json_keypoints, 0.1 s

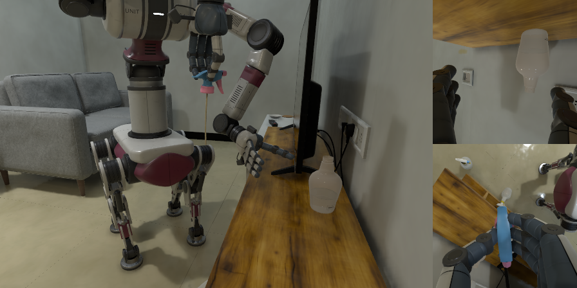R 616 -8 391, -10 -2 -99, -99 -3 10, 9, tips 0 -14 144, 23 12 146, 0 12 146, -23 12 146. L 635 206 130, 93 16 -32, -16 99 1, 126, tips 0 76 145, 23 -74 146, 0 -74 147, -23 -74 146. Camera 1196 -312 404, -83 47 -28, 49 87 0
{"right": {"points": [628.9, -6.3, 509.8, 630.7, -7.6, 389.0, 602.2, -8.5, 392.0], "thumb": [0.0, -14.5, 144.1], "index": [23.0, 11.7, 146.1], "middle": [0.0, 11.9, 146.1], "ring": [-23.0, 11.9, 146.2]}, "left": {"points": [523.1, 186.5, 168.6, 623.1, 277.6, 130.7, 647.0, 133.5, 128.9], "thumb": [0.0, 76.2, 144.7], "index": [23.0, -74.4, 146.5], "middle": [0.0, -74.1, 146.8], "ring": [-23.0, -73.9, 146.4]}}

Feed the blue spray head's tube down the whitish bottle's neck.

{"right": {"points": [622.4, -10.3, 537.3, 626.5, -9.5, 417.0, 606.9, -13.2, 418.0], "thumb": [0.0, 6.7, 133.5], "index": [23.0, 0.9, 141.6], "middle": [0.0, 1.1, 141.7], "ring": [-23.0, 1.1, 141.7]}, "left": {"points": [543.0, 193.7, 155.5, 630.5, 297.2, 118.1, 672.9, 157.4, 116.3], "thumb": [0.0, 76.0, 144.8], "index": [23.0, -74.2, 146.4], "middle": [0.0, -73.7, 146.6], "ring": [-23.0, -73.6, 146.9]}}
